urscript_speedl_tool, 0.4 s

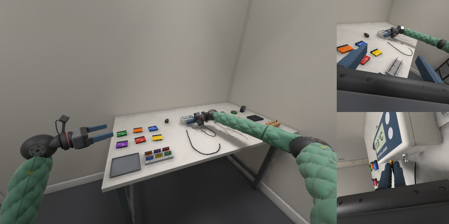R 170 483 853, -85 46 25, 50 85 16, 7. L -282 292 440, 77 8 63, 64 -14 -76, 110. Camera 519, 0 41 91, 100 0 0

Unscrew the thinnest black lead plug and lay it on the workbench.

speedl(in_tool([-0.002, -0.006, 0.004, -0.73, -0.01, -0.43]), a=5) # right
rq_move(255) # right
speedl(in_tool([0.000, 0.001, -0.001, 0.00, 0.00, 0.00]), a=5) # left
rq_move(0) # left
